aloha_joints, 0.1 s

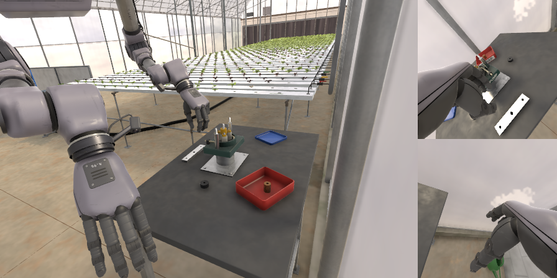R joints 29 -15 54 160 48 -168, 623 -6 134, 0 0 -100, 100 0 0, 96, tips 15 -12 123, 26 105 124, 5 106 125, -16 106 122, -40 102 103. L joints -41 14 119 -3 -42 23, 255 335 122, 1 -1 -100, -99 -15 -1, 33, tips 15 -23 124, 23 -71 125, 5 -71 125, -11 -40 66, -27 -38 59. Torso joints 700. Camera 928 -34 412, -77 48 -41, 56 83 -8
[-0.713, 0.237, 2.073, -0.053, -0.728, 0.400, 0.34, 0.015, -0.023, 0.124, 0.023, -0.071, 0.125, 0.005, -0.071, 0.125, -0.011, -0.040, 0.066, -0.027, -0.038, 0.059, 0.510, -0.259, 0.944, 2.792, 0.836, -2.938, 1.00, 0.015, -0.012, 0.123, 0.026, 0.105, 0.124, 0.005, 0.106, 0.125, -0.016, 0.106, 0.122, -0.040, 0.102, 0.103, 0.700]

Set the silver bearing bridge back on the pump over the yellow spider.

[-0.700, 0.090, 1.926, -0.323, -0.651, 0.644, 0.34, 0.015, -0.023, 0.124, 0.023, -0.071, 0.125, 0.005, -0.071, 0.125, -0.011, -0.040, 0.066, -0.027, -0.038, 0.059, 0.511, -0.260, 0.943, 2.791, 0.834, -2.936, 1.00, 0.015, -0.012, 0.123, 0.026, 0.105, 0.124, 0.005, 0.106, 0.125, -0.016, 0.106, 0.122, -0.040, 0.102, 0.103, 0.700]
